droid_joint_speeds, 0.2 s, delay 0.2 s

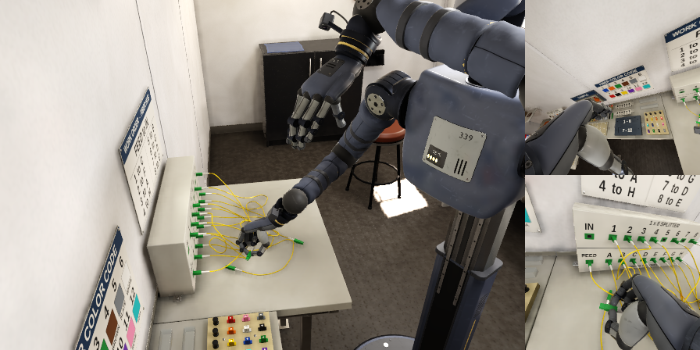R joints -12 35 -11 114 -7 -66 98, 462 -345 966, 38 21 -90, 50 -87 1, 0, tips 16 36 106, 18 56 109, 7 45 63, -10 43 56, -22 41 51. L joints 128 5 -83 93 92 -97 88, 433 -86 1471, 0 0 -100, -100 0 0, 96, tips 15 12 123, 21 -106 124, 4 -106 125, -13 -107 122, -28 -104 102. Torso joints 911. Base. Camera 863 419 1787, -44 -73 -53, -84 54 -5

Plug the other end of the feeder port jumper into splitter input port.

[0.32, -0.37, -0.07, -0.06, -0.41, -0.66, 0.23, 1.00, 0.000, 0.000, 0.000, 0.000, 0.000, 0.000, 0.000, 0.000, 0.000, 0.000, 0.000, 0.000, 0.000, 0.000, 0.000, 0.00, 0.00, 0.00, 0.01, 0.00, 0.00, 0.01, 0.00, 0.000, 0.000, 0.000, 0.000, 0.000, 0.000, 0.000, 0.000, 0.000, 0.000, 0.000, 0.000, 0.000, 0.000, 0.000, 0.002, 0.000, 0.000, 0.00]
